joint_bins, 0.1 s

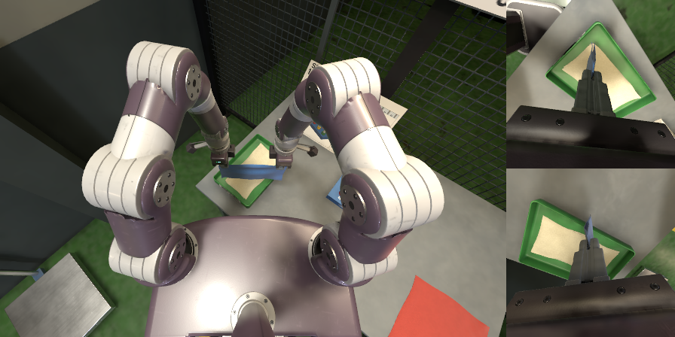R joints -16 17 50 93 0 19 -73, 382 -98 179, 0 0 -100, -100 2 0, 3. L joints -14 28 32 105 2 14 -80, 389 105 180, 1 -1 -100, 100 -5 1, 3. Torso joints 894. Base. Head 0 63. Camera 9 2 899, 45 0 -89, 0 -100 0

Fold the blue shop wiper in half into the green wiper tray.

128 128 128 128 128 128 128 9 128 128 128 128 128 128 128 9 128 137 139 137 128 128
